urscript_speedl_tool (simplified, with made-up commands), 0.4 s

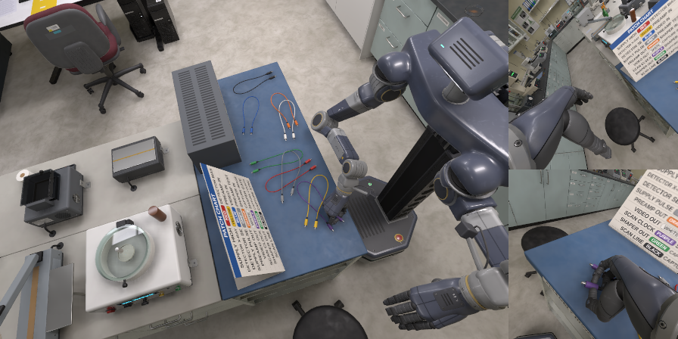R 198 1133 343, 16 96 -21, -79 0 -61, 0, tips 17 35 106, 21 56 107, 7 44 64, -9 41 57, -21 40 52. L 270 734 35, 0 100 0, 96 0 27, 96, tips 15 12 123, 21 -106 124, 4 -106 125, -13 -107 122, -28 -104 102. Base. Camera 1994, -11 88 46, 99 12 0

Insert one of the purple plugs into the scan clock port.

right: speedl(in_tool([-0.024, 0.007, -0.151, -0.05, 0.01, 0.33]), a=5)
right: rq_move(255)
right: set_thumb([-0.003, -0.021, 0.013])
right: set_index([-0.005, 0.018, 0.015])
right: set_middle([0.000, 0.003, -0.002])
right: set_ring([-0.001, 0.004, -0.004])
right: set_little([-0.001, 0.003, -0.002])
left: speedl(in_tool([0.000, 0.000, 0.000, 0.00, 0.00, 0.00]), a=5)
left: rq_move(0)
left: set_thumb([0.000, 0.000, 0.000])
left: set_index([0.000, 0.000, 0.000])
left: set_middle([0.000, 0.000, 0.000])
left: set_ring([0.000, 0.000, 0.000])
left: set_little([0.000, 0.000, 0.000])
set_base([0.000, 0.000, 0.000])
